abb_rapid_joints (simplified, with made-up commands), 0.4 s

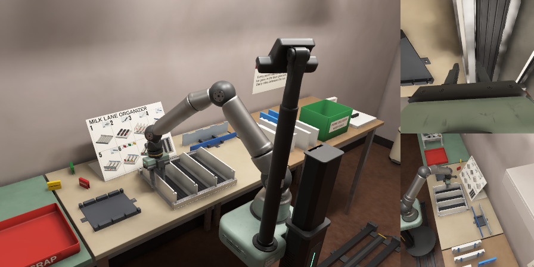R joints -21 36 12 98 -2 54 33, 467 268 56, -18 1 -98, -2 -100 0, 40. Torso joints 511. Base. Camera -599 903 917, 70 -56 -45, -61 -79 5
MoveAbsJ [-20.8,36.1,12.0,98.5,-1.7,54.5,33.5], v10, fine, tool0;
g_MoveTo 39.6;
Set_torso [511.3];
Set_base [0.0,0.0,0.0];

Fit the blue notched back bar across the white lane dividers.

MoveAbsJ [-20.6,33.8,12.3,97.8,-1.3,57.5,33.4], v80, fine, tool0;
Set_base [0.0,0.1,0.0];
